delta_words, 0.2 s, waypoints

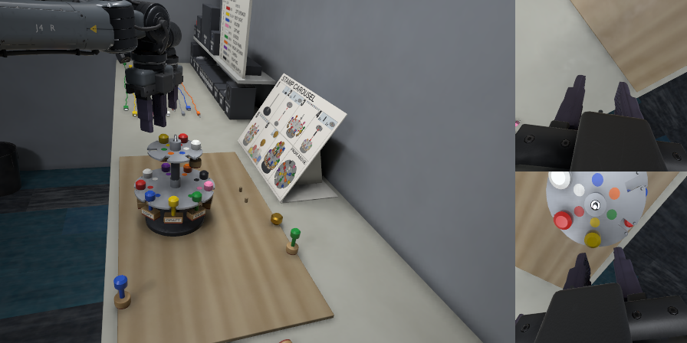R -198 298 724, 3 100 -1, -43 0 -90, 33. L -241 366 1039, 0 100 0, -48 0 -88, 40. Base. Camera 537, 5 48 88, 99 -11 0

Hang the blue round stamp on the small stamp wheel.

R left 28 down 1 near 33 tipnear 2 cw 6 tipright 3 L near 1 B500500500
